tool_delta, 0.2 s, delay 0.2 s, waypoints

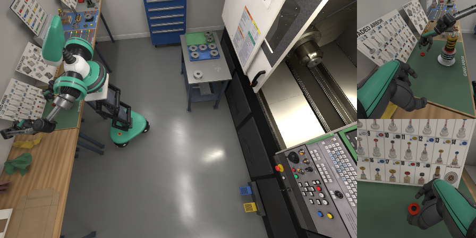R -1362 1303 832, -6 86 -51, -99 1 13, 27, tips 15 18 124, 15 76 125, 7 44 74, -10 40 66, -21 39 60. L -1257 1159 514, 37 87 33, 67 -1 -74, 35, tips 15 -13 125, 15 -81 125, 7 -44 74, -10 -41 66, -21 -39 60. Base. Camera 1361, -2 90 43, 100 2 0

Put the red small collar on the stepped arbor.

R493508514t500500500i500500500m500500500r500500500l501500500 L500500500500501500501t500501500i500500500m500500500r500500500l500500500 B500500500
